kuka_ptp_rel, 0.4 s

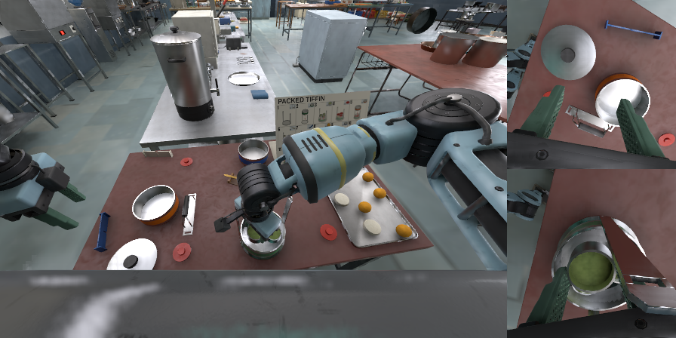R joints 109 12 -110 117 -95 71 -28, 315 -7 117, 0 0 -100, 74 67 0, 51. L joints 126 89 -102 131 96 -96 -25, 310 400 247, 1 0 -100, 92 38 1, 60. Torso joints 488. Base. Head 0 49. Camera 131 0 588, 66 0 -75, 0 -100 0

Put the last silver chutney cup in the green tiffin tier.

R: PTP_REL {A1 -2.79, A2 -0.72, A3 -2.29, A4 -1.51, A5 -3.45, A6 -1.52, A7 0.32}
R: GRIP(41.1)
